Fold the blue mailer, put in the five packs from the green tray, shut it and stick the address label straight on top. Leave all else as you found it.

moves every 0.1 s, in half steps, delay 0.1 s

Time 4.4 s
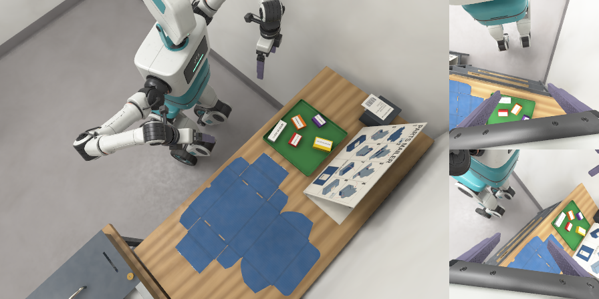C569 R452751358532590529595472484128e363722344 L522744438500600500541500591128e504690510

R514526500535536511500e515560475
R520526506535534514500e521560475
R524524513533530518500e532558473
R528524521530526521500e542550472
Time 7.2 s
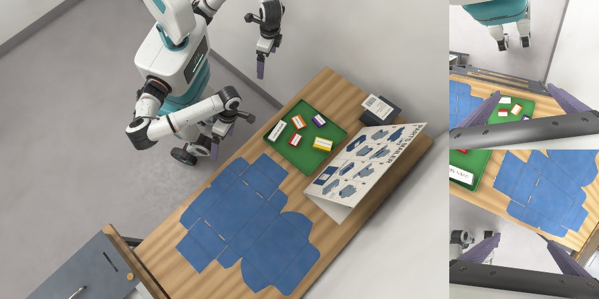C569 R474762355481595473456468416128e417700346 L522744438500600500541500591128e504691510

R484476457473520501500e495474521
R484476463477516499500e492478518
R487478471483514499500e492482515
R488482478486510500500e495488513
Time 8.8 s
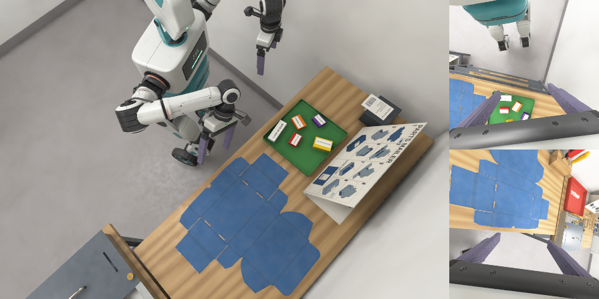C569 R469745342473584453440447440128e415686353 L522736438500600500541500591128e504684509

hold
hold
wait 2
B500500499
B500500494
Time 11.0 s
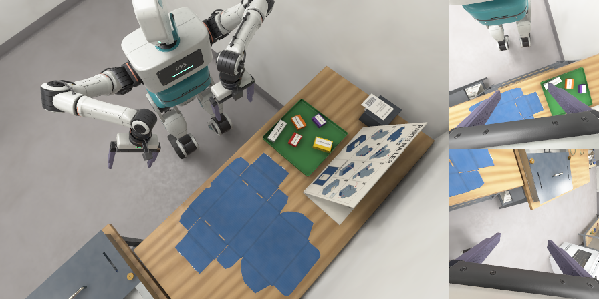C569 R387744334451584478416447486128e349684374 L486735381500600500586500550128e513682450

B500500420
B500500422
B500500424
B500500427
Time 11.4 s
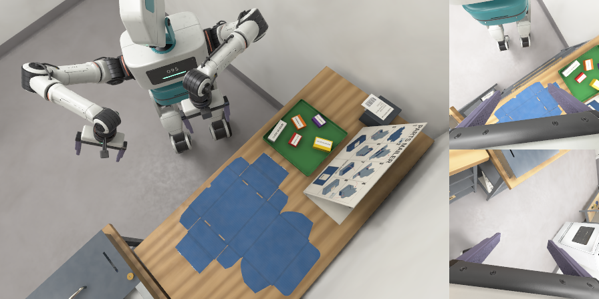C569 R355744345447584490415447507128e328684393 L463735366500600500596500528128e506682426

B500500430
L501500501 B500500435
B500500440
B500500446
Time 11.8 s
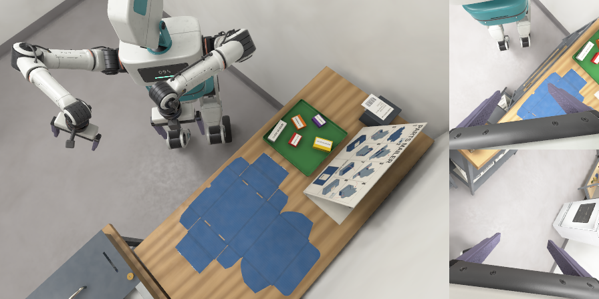C569 R330744362446584502419447525128e315684414 L440735359500600500600500506128e495682408

R501500499 B500500452
B500500459
B500500466
B500500473
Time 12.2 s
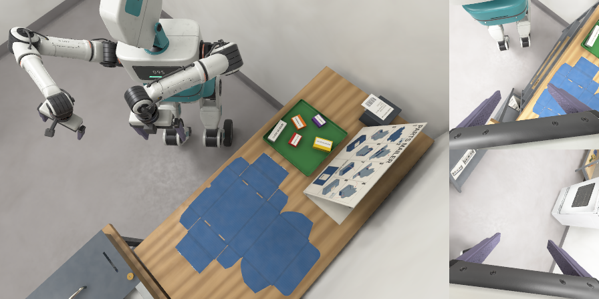C569 R315744376447584510424447537128e308684430 L424735356500600500600500491128e486682397

B500500480
R501500499 L503500500 B500500488
B501500496
B507500500
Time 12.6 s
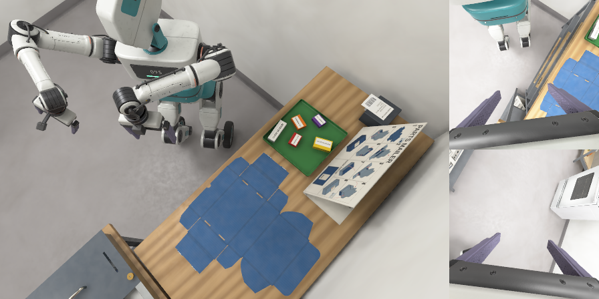C569 R310744382448584514426447542128e306684437 L417735356500600500599500484128e481682392

R501500499 B518500501
B530500500
B540500500
B549500500
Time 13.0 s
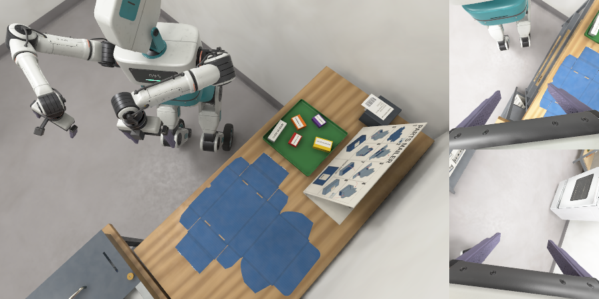C569 R309744375448584514426447542128e305684429 L416735349500600500599500485128e480682385

B556500500
B561500500
B563500500
B563500500
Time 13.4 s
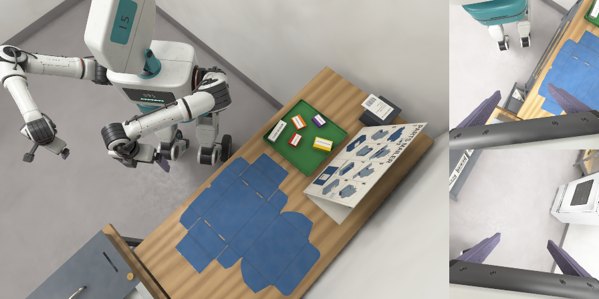C569 R305744351448584514426447542128e301684406 L412735325500600500599500485128e477682361

B561500500
B556500500
B550500500
B542500501
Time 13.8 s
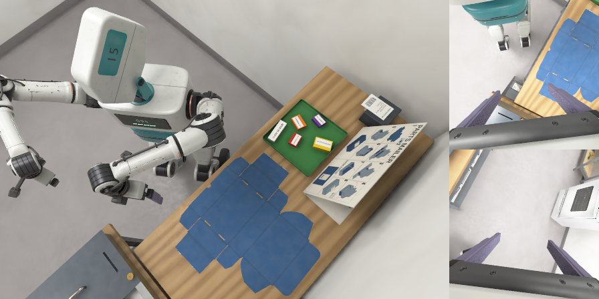C569 R301744324448584514426447542128e297684379 L408735298500600500599500485128e472682334

B532500501
B520500500
B509500500
B501500504
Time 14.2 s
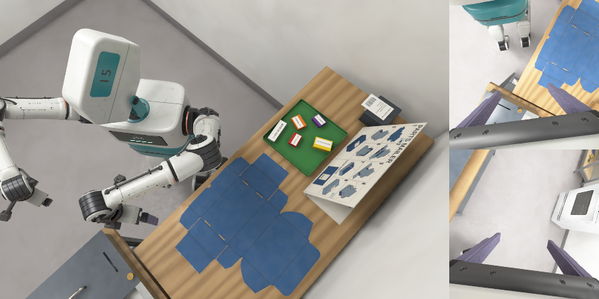C569 R299745309448584514426447542128e295684364 L406735283500600500599500485128e470682320

B499500512
B500500522
B501500531
B500500540
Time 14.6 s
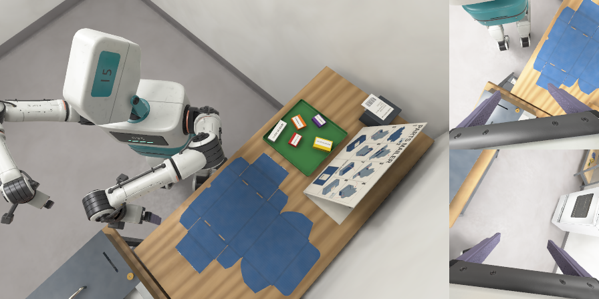C569 R302744305447584512425447539128e296684360 L410735283500600500599500488128e473682322

R501500499 L503500500 B500500549
B500500557
B501500563
R501500499 B501500568
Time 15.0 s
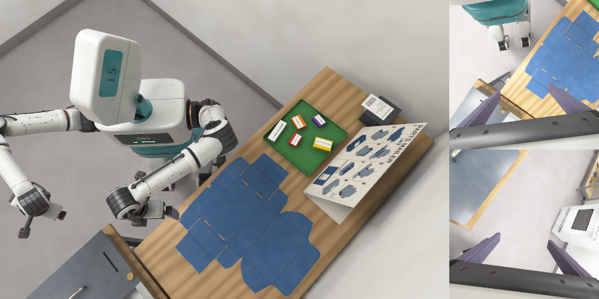C569 R316744291446584504420447528128e302684344 L426735285500600500600500503128e483682333

R501500499500498500500 L501500501 B500500573
B500500576
B500500578
B500500579
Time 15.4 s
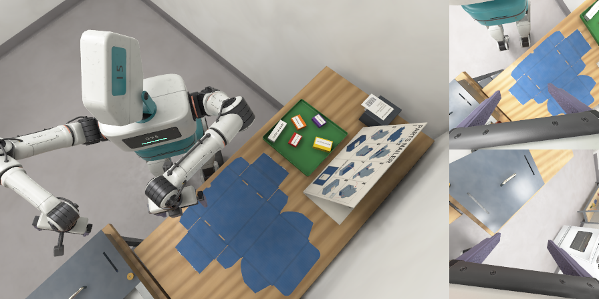C569 R341744273446584492416447508128e316684322 L450735293500600500597500525128e494682352

B500500578
B500500575
B500500572
B500500568
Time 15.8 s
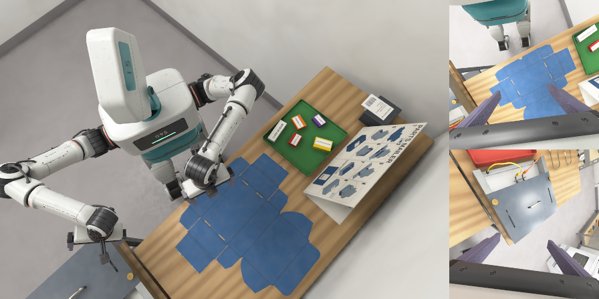C569 R372744262450584479416447488128e336684303 L473735306500600500588500548128e502682374

R499500501 B500500563
B500500556
B500500548
L499500499 B500500540
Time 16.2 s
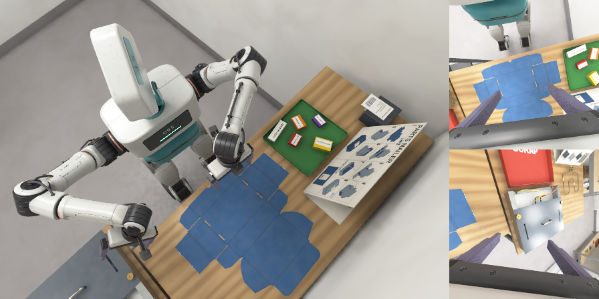C569 R398744258455584470420447472128e354684291 L488735321500600500577500564128e503682394

B500500531
R499500499 L499500499 B500500522
R497500500 B500500512
R497500500500502500500 L499500499
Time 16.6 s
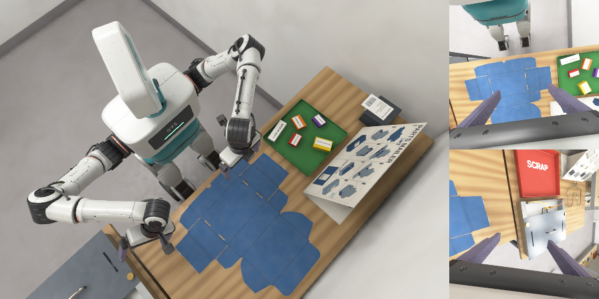C569 R412744258458584465423447464128e365684287 L495735330500600500570500571128e503682404

hold
hold
hold
hold
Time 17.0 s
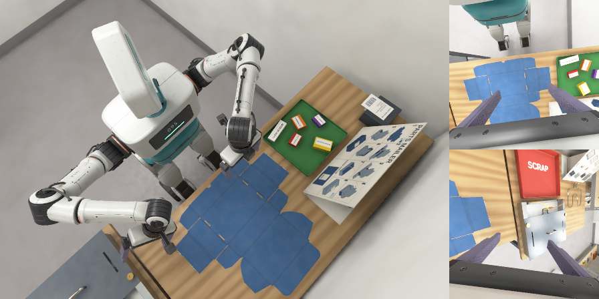C569 R412744258458584465423447464128e365684286 L495735330500600500570500572128e502682404

L501500499
L503500494497502497500
L507500490493504496500
L512500483489506494500
L516500476488508493500
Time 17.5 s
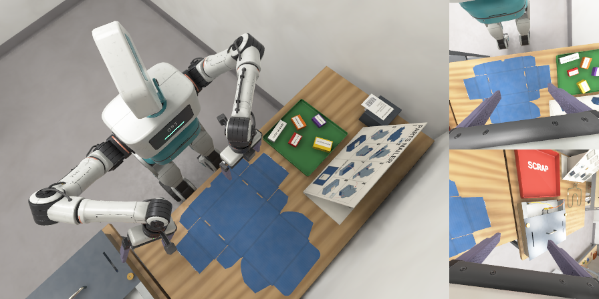C569 R412744258458584465423447464128e365684286 L496735329502600497571501571128e503682404

L519498471485510490500
L522494465481514485500e498494516
L525490460476516484500e498492518
L527486453474518481500e501494518
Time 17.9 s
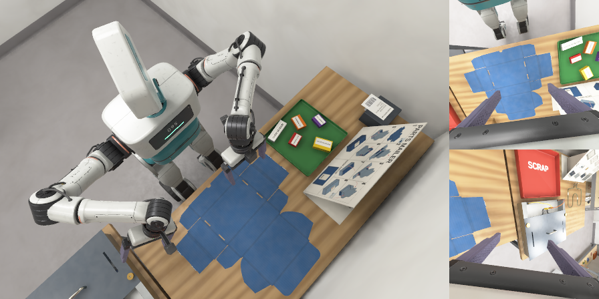C569 R412744258458584465423447464128e365684286 L500735323509598485577503564128e503681406

L529480449472522476500e504496519
L526474446471524475500e504498521
L523468443468526475500e505498523
L517462440467530473500e508498526
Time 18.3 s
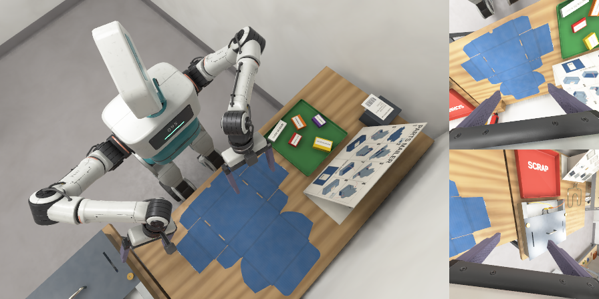C569 R412744258458584465423447464128e365684286 L506730312521591463586501550128e504680410

L509458439464532471500e508500526
L499456441464534471500e509502524
L489456442464534473500e511506523
L478458444464536479500e514508520
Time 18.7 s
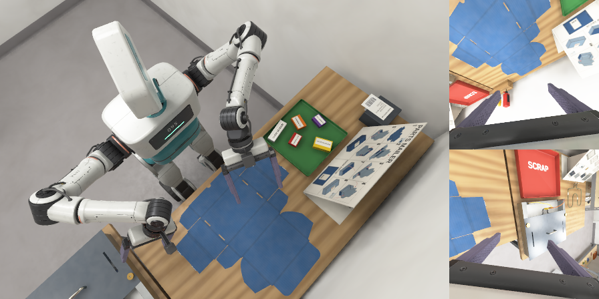C569 R412744258458584465423447464128e365684286 L508722298526572436595492529128e505681415

L465466451465536483500e515510519
L452474457465536489500e518512516
L440484466465538495500e521516513
L433490475467538500500e522520512
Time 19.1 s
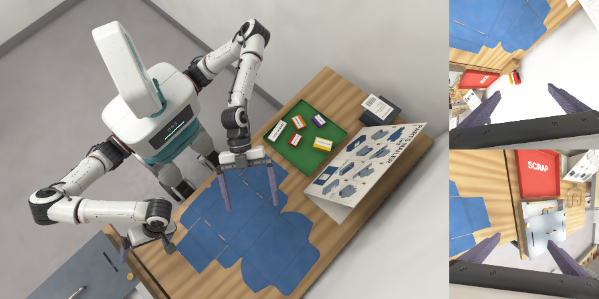C569 R412744258458584465423447464128e365684286 L501714287513549414598483505128e508683419

L424494486469540507500e522524509
L417496499470542512500e524526508
L409494514470546509500e525526506
L403490531470550506500e524528508
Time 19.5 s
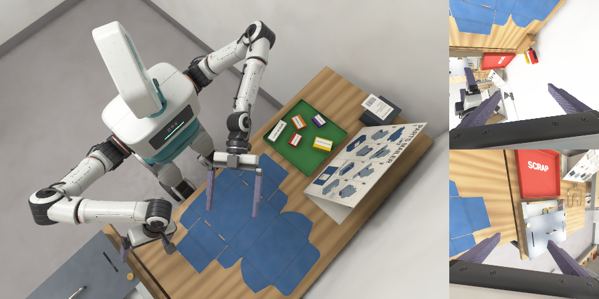C569 R412744258458584465423447464128e365684286 L484712284484526405597485479128e513687421

L397488550469554499500e521526508
L397494566472556488500e517520509
L407500573474554478500e514516509
L421514577477550470500e510512507
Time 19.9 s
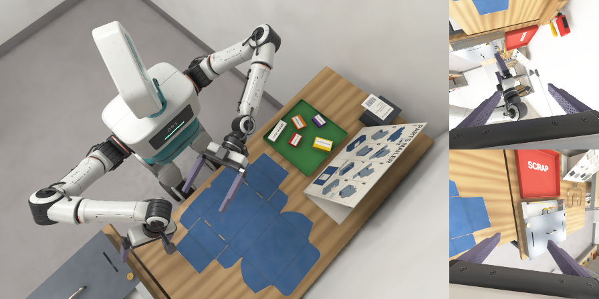C569 R412744258458584465423447464128e365684286 L462710294447507415581475447128e518693423

L435528577480546467500e507510507
L448542579484544463500e505510506
L461556578487542460500e505508506
L474568577491540459500e504506507
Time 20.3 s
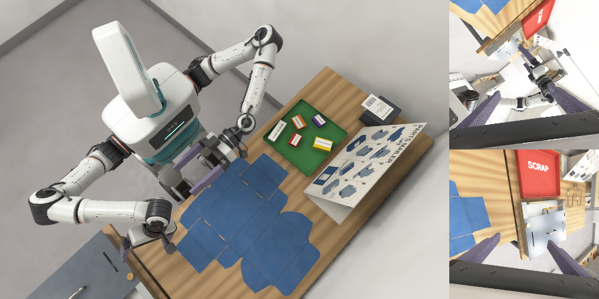C569 R412744258458584465423447464128e365684286 L447716312423512438549449429128e520696425

L488578575494538456500e504508504
L502584572497536456500e504508504
L516588570500534456500e504506504
L532590566503530453500e503506506
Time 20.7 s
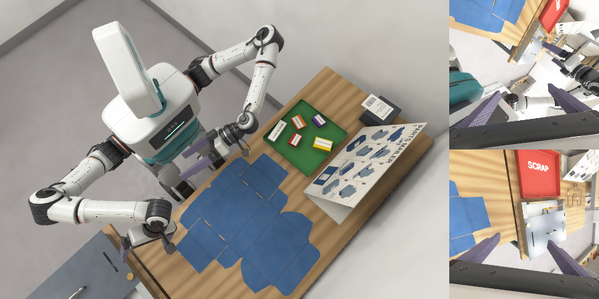C569 R412744258458584465423447464128e365684286 L444733329415536461508435424128e521698427

L545590559504526452500e503504506
L556586554506524453500e504504504
L565580549507520455500e503504506
L572572542507516455500e501504504
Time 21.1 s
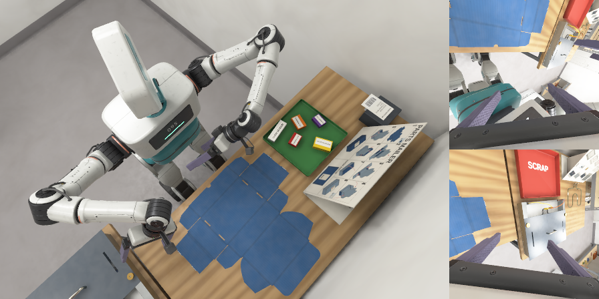C569 R412744258458584465423447464128e365684286 L453753343427565479470442425128e522699429

L577564538507514455500e501504504
L581556534508512456500e503504503
L583548530508508459500e501502501
L580538524507506463500e500502503
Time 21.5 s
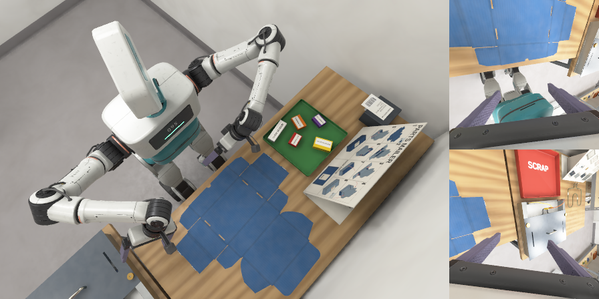C569 R412744258458584465423447464128e365684286 L470768351451586490445460427128e523701430

L577530521505506465500e500502503
L574522518507504466500e501502501
L567516516507502469500e501502501
L560512512505500473500e501502501
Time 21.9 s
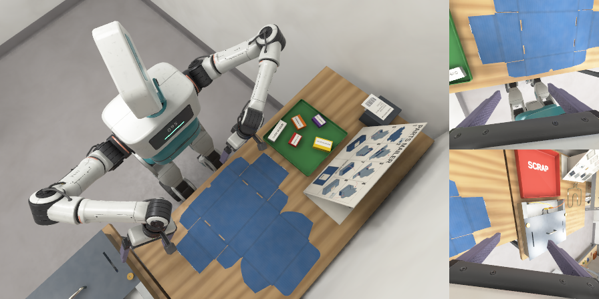C569 R412744258458584465423447464128e365684286 L488775356475597496434480428128e524702431

L553510510502500476500e500502503
L546506509502500479500e500500503
L538502508502500484500e500500503
L530500505502500487500e501500501
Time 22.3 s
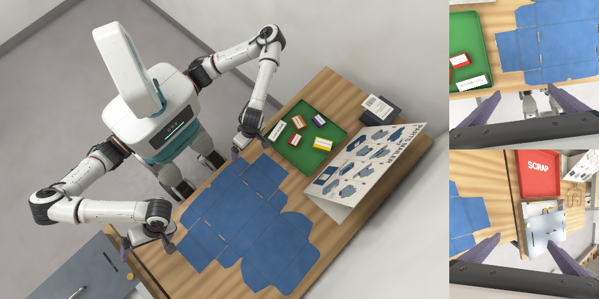C569 R412744258458584465423447464128e365684286 L500777359493600499431494428128e524703432

L521502502502498490500
L511502503
L504500502
hold
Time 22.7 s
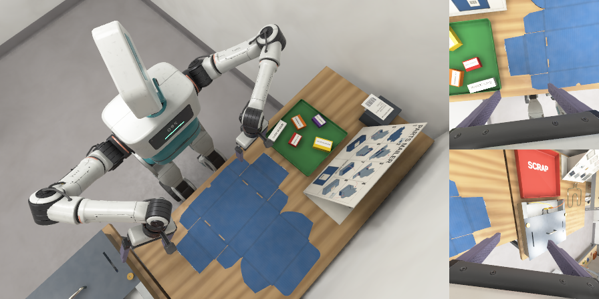C569 R412744258458584465423447464128e365684286 L505777360500600500432500427128e524703432

hold
R508530512507494493460 L497514500500502500460
R518562525515488486460 L496528501500502500460
R524588535522484482460 L497542503500500500460
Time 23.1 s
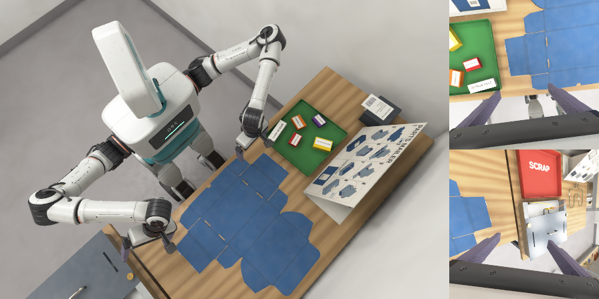C569 R413747259461586466423449461128e364685285 L505778360500600500431500427128e524703432

R530604543528480477500e470562457 L497550503
R531612548531480474460e466574452 L496558501500500500460
R530612546531480474460e468584454 L494562503500500500460
R531612545528480477460e470582459 L496562504499500499460
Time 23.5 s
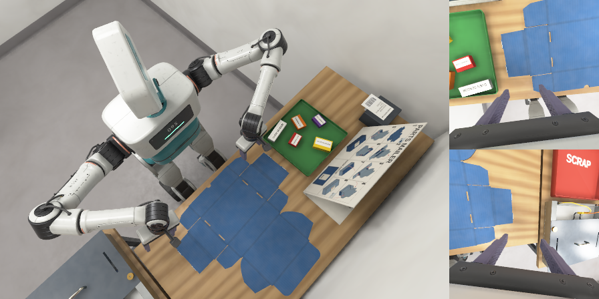C569 R419769268479596479423471443088e359697277 L504789360500600500431500427073e526707430

R528612542523482478460e476586465 L499560501499500499460
R522610532519486482460 L500552500500500500467
R515604522515490486500 L499542501
R508582514509494492460 L500532500
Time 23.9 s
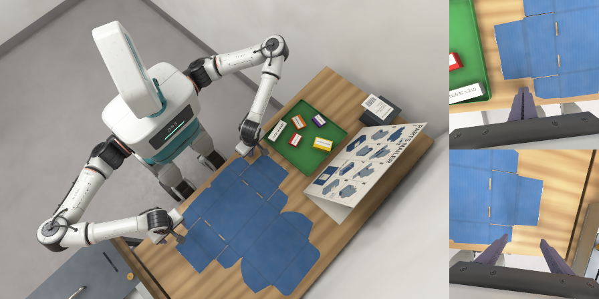C569 R425794277496600496429494430079e354714269 L503802361500600500431500427000e528711428

R503556506504496496460 L500522500
R501530501501498499460 L500512500
hold
R499510499500500500500
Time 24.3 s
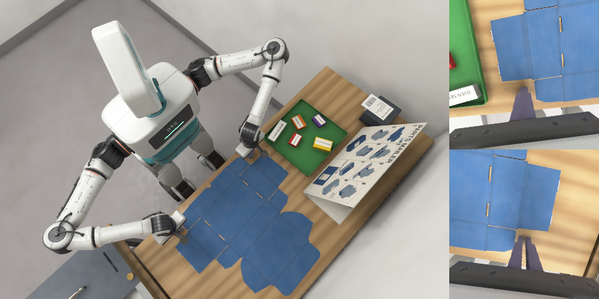C569 R426806279500600500432500427000e354720268 L503806361500600500431500427000e529713426

hold
hold
hold
R508506509 L488506487
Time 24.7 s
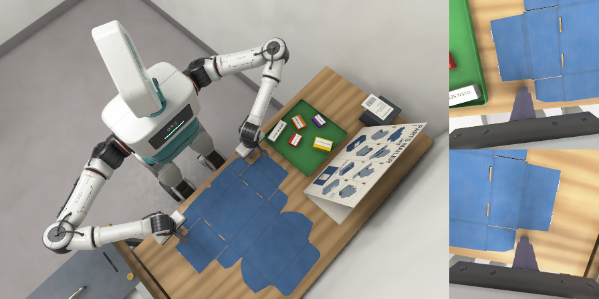C569 R426806279500600500432500427000e354720268 L503806361500600500431500427000e529713426

R514504517 L477502475500502500500
R515502519 L477502475
R511502514 L486502485
R508502509 L493502493
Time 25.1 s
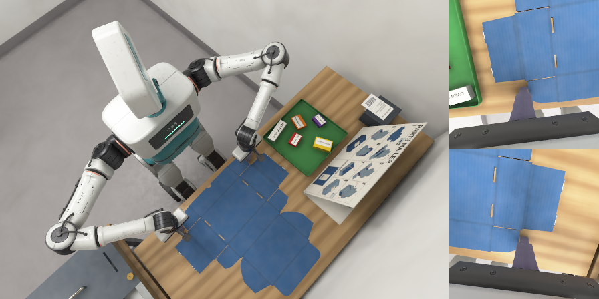C569 R428806282500600500431500427000e357719267 L500806357501600500431501428000e528713422

R504500504 L496500496
R504494504503500497500 L496492496497500503500
R504484504504500496500 L496482496496500504500
R507472507506500495500 L493472493494500505500
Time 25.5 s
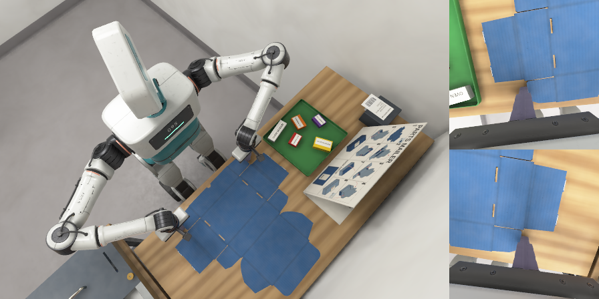C569 R429805282500600500431500427000e357719267 L500805357500600500431500428000e528713421

R508466509507500493500 L492468491493500507500e498490521
R512464513510500490500 L488464487490500510500e496490523
R516464518512500489500 L484464482488500511500
R519466520512500489500 L479466478487500512500
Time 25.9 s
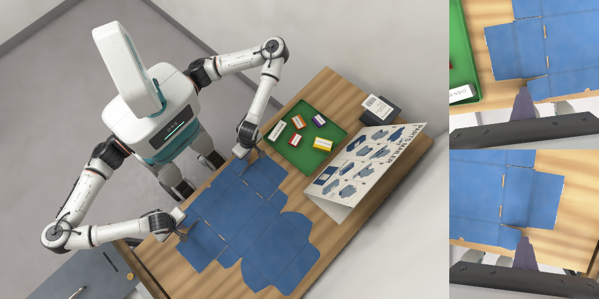C569 R430798283505600505431507428000e354719268 L498798356495600495431493428000e528711426

R522472521510500490500 L478472477488500511500
R521482519509500492500 L481480480491500508500
R514490512507500493500 L488490487493502507500
R493498493509500492500 L507500507490502510500
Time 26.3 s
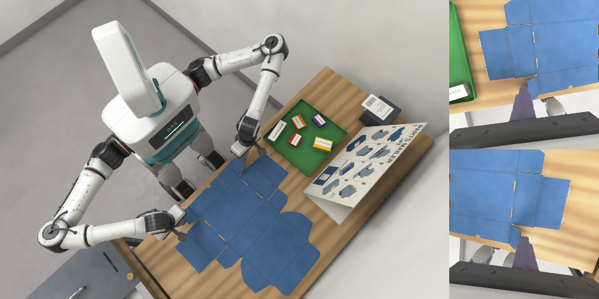C569 R433792287511599512432516428000e352718269 L495792352489599489432485428000e528710429

R474506472512500489500 L525508526487500512500
R466528466515500486500 L531528534487500512500
R471550469513500488500 L527550529487500512500
R488556484510500490500 L514556515490500510500
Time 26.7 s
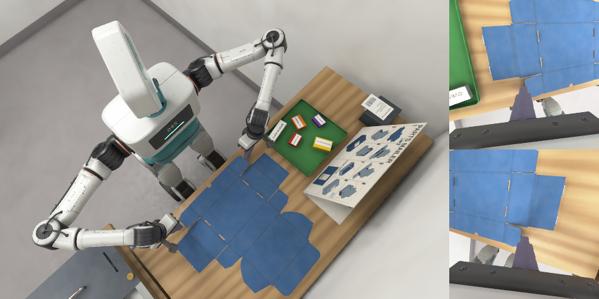C569 R428797282519596521434529430000e341726271 L500797357481596480433472431000e529718441

R503548503507500493500 L499550499493500507500
R511530512 L489530488
R515508516 L485506484
R514486515 L488486487e501484483
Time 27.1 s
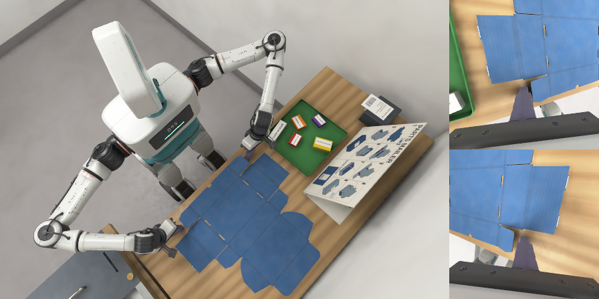C569 R429805282523594525435534432000e338730271 L499805357476594475435466432000e530725446

R510474510 L490474490e498478489
R511470512 L489468488
R515470516 L485470484
R521474522e520482495 L479474478
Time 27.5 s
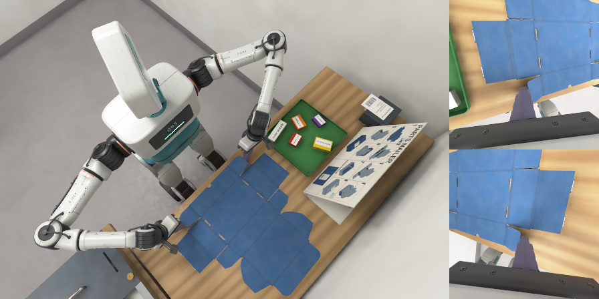C569 R431800285523594525435534432000e341729270 L497800354477594476435467432000e529721443

R523478525e523476495 L477478475
R526484528 L474484472
R529488531500500500500 L471488469
R530496532496500504500 L469496466504500496500
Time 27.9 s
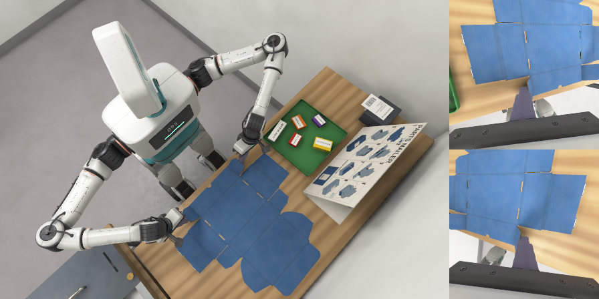C569 R437795290523594525435534432000e345724269 L492795348477594476435466432000e530717436

R531504534490500510500 L469504466510500490500
R531508534488500511500 L470508468512500489500
R529512531490500510500 L471512469510500490500
R525518526493500507500 L474518472507500493500
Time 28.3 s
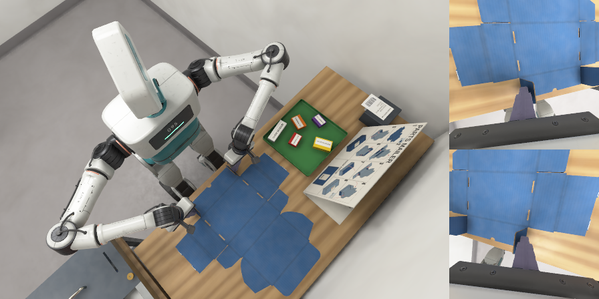C569 R443796298517597517433524429000e359718267 L485796341483597483433476430000e528712421

R522524523494500505500 L478524477506500495500
R518528519496500504500 L482528481504500496500
R514530515497500503500 L486530485502500496500
R508528509499500501500 L492526491
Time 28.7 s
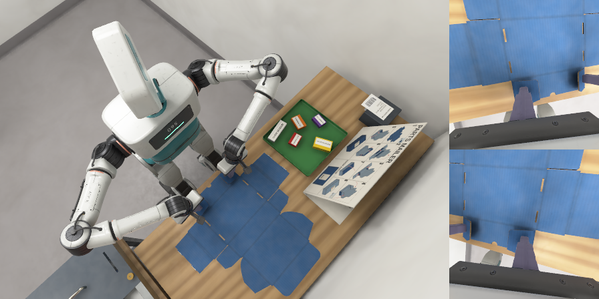C569 R448801303512598513432518429000e371715267 L480801337488598487432483429000e525711407

R506516497499500501500 L502516493500500500500
R512478464493500501500e501484504 L537478490502500493500e496484504
R522446427487502501500e495470510 L574446483503500486500e492470515
R539448398480502497500e501478507 L603448466499498482500e494478514
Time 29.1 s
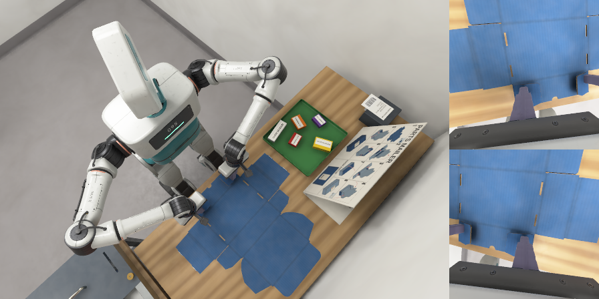C569 R451800297511599509432514428000e375715267 L485800334492599488431486429000e524710405

R550470381478502494500e511492503 L622470457494498479500e497490506
R547490371475502491500e508500500 L633490460491498476500
R537502367475500488500e500508497 L634500470489498474500
R528508364476500487500e495516494 L637508479489498474500
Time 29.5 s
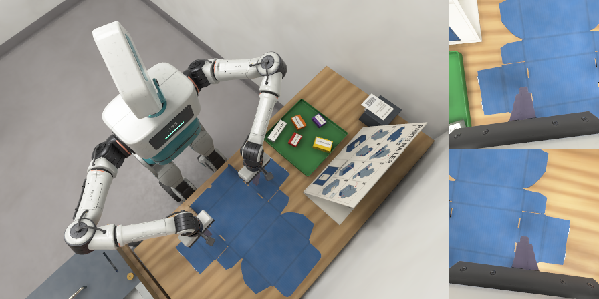C569 R460794271517598492431506427000e376712268 L512794326508598484431494428000e524708407

R523514366478502488500e496520493 L634514482488500476500
R528524389480502491500e510522493 L614524478491500481500
R531530416486500494500e523522495 L586528474493500487500
R520522454493500496500e517512498 L546520482496500493500
